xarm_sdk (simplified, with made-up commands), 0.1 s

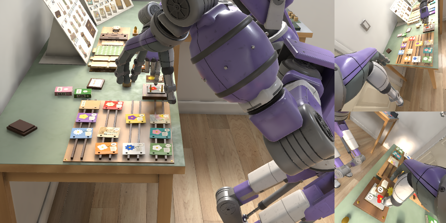R 408 -261 64, 0 2 -100, -8 100 2, 34, tips 15 14 124, 15 81 125, 6 44 68, -10 42 61. L 420 340 323, 0 -1 -100, -67 75 0, 96, tips 15 12 123, 21 -106 124, 4 -106 125, -13 -107 122. Base. Camera 417 1060 676, -4 -87 -49, -100 2 4
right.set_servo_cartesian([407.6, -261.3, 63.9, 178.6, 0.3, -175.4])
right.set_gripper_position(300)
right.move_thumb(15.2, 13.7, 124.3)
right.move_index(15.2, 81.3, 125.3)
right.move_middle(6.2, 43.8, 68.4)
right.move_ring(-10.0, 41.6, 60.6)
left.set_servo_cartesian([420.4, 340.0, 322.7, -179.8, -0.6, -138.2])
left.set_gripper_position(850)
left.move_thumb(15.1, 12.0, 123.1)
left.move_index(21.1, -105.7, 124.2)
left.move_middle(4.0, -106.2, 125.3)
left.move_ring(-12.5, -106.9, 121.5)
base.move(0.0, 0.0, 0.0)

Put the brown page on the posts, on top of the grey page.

right.set_servo_cartesian([401.3, -272.1, 50.8, 178.8, 0.0, -175.2])
right.set_gripper_position(168)
right.move_thumb(15.7, 18.2, 123.5)
right.move_index(15.7, 76.4, 124.9)
right.move_middle(6.2, 43.8, 68.2)
right.move_ring(-9.9, 41.5, 60.7)
left.set_servo_cartesian([420.6, 340.1, 322.5, -179.8, -0.5, -138.2])
base.move(0.0, -0.1, 0.0)
